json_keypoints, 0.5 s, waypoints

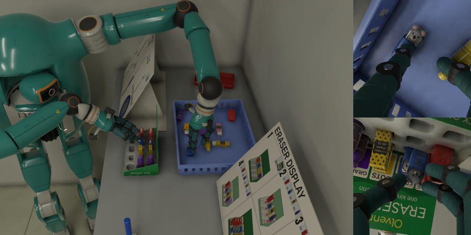R 303 268 77, 31 74 -59, -95 20 -25, 19, tips 0 -15 145, 12 24 147, -12 19 145. L 402 455 43, -1 -17 -99, -21 96 -16, 31, tips 0 38 144, 12 -6 155, -12 -14 157. Base. Camera 1104 35 862, -68 34 -65, 43 90 2
{"right": {"points": [265.6, 179.5, 148.4, 321.9, 264.4, 82.0, 284.6, 272.3, 72.1], "thumb": [0.0, -15.3, 144.7], "index": [11.5, 23.6, 146.6], "middle": [-11.5, 18.8, 145.4]}, "left": {"points": [403.0, 475.0, 161.1, 396.5, 479.4, 38.6, 407.1, 430.0, 47.0], "thumb": [0.0, 38.1, 144.3], "index": [11.5, -6.1, 155.2], "middle": [-11.5, -14.2, 156.7]}, "base": [0.0, 0.0, 0.000]}

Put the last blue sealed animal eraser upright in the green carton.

{"right": {"points": [266.0, 179.9, 148.6, 315.3, 266.4, 80.3, 292.0, 271.3, 74.2], "thumb": [0.0, -9.4, 142.4], "index": [11.5, 23.1, 147.0], "middle": [-11.5, 11.1, 143.3]}, "left": {"points": [427.7, 479.5, 157.8, 421.1, 483.4, 35.5, 434.2, 437.0, 43.1], "thumb": [0.0, 37.9, 144.2], "index": [11.5, -9.6, 155.7], "middle": [-11.5, -11.3, 156.8]}, "base": [0.1, 0.0, 0.000]}
